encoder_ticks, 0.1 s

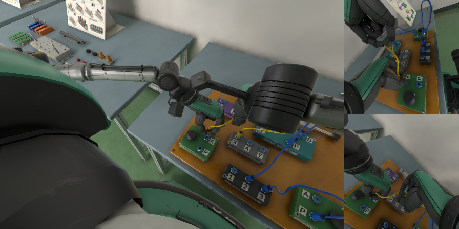R joints 86 24 -87 130 46 -99 93, 357 38 983, 0 -1 -100, 99 13 0, 0, tips 18 39 107, 19 53 108, 7 45 64, -10 42 57, -22 41 52. L joints 40 69 -57 133 78 -46 1, 325 88 891, -18 -19 -96, -56 83 -6, 2, tips 16 -38 124, 24 -51 124, 5 -59 125, -10 -43 56, -22 -42 51. Torso joints 274. Base. Head 35 52. Camera 100 43 1316, 43 35 -83, 57 -82 -5
3032,2322,1062,3525,2576,924,3104,0,18,39,107,19,53,108,7,45,64,-10,42,57,-22,41,52,2506,2837,1395,3558,2936,1524,2059,2,16,-38,124,24,-51,124,5,-59,125,-10,-43,56,-22,-42,51,274,0,0,2048,2447,2641

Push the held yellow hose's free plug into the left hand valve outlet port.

3031,2322,1062,3525,2576,925,3103,0,18,43,105,19,50,106,7,45,65,-10,42,58,-21,41,53,2506,2837,1395,3557,2937,1523,2059,0,16,-52,119,22,-46,122,6,-49,121,-10,-42,56,-22,-42,51,274,0,0,2048,2446,2639
